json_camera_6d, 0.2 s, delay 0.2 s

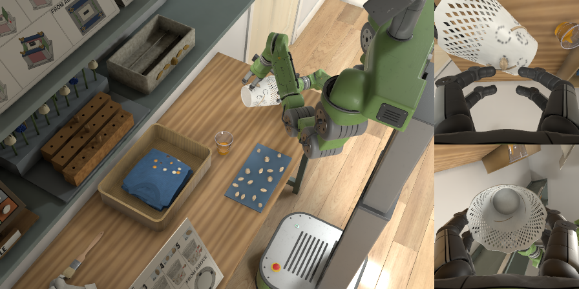R 227 -226 2028, -89 24 -40, 47 47 -75, 112, tips 18 -65 147, 18 63 147, -18 64 147, -18 -62 147. L 142 -255 1953, -29 41 86, -59 63 -50, 33, tips 18 25 130, 18 -24 130, -18 -24 131, -18 24 131. Base. Camera 1606, 3 -62 -78
{"right": {"position": [0.227, -0.226, 2.028], "rotation": [-0.008, 0.852, 0.523, 0.465, 0.466, -0.752], "gripper": 0.112, "thumb": [0.018, -0.065, 0.147], "index": [0.018, 0.063, 0.147], "middle": [-0.018, 0.064, 0.147], "ring": [-0.018, -0.062, 0.147]}, "left": {"position": [0.142, -0.255, 1.953], "rotation": [0.751, 0.658, -0.060, -0.593, 0.632, -0.499], "gripper": 0.033, "thumb": [0.018, 0.025, 0.130], "index": [0.018, -0.024, 0.130], "middle": [-0.018, -0.024, 0.131], "ring": [-0.018, 0.024, 0.131]}, "base": [0.000, 0.000, 0.000]}

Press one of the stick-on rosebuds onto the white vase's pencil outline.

{"right": {"position": [0.227, -0.226, 2.028], "rotation": [-0.011, 0.853, 0.522, 0.466, 0.466, -0.752], "gripper": 0.097, "thumb": [0.018, -0.037, 0.150], "index": [0.019, 0.020, 0.148], "middle": [-0.017, 0.023, 0.148], "ring": [-0.017, -0.025, 0.148]}, "left": {"position": [0.130, -0.218, 1.906], "rotation": [0.748, 0.661, -0.054, -0.594, 0.631, -0.499], "gripper": 0.034, "thumb": [0.018, 0.025, 0.131], "index": [0.018, -0.025, 0.131], "middle": [-0.018, -0.025, 0.131], "ring": [-0.018, 0.025, 0.131]}, "base": [0.000, 0.000, 0.000]}
